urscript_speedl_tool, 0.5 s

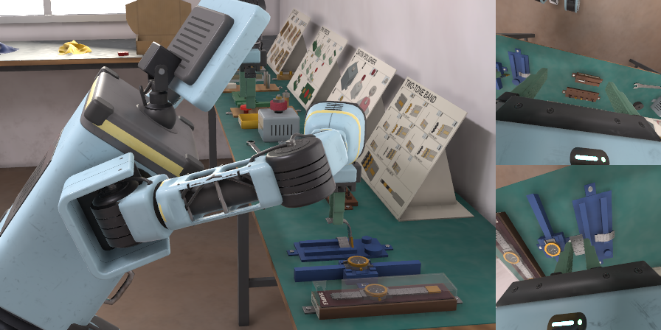R 182 590 1447, -1 100 0, -13 0 99, 21. L -3 407 1747, 0 100 0, -13 0 99, 110. Base. Camera 693, 0 31 95, 100 0 0

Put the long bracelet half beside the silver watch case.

speedl(in_tool([-0.167, -0.123, -0.010, 0.00, 0.00, 0.00]), a=5) # right
rq_move(255) # right
speedl(in_tool([0.000, 0.000, 0.000, 0.00, 0.00, 0.00]), a=5) # left
rq_move(0) # left
set_base([0.000, 0.000, 0.000])
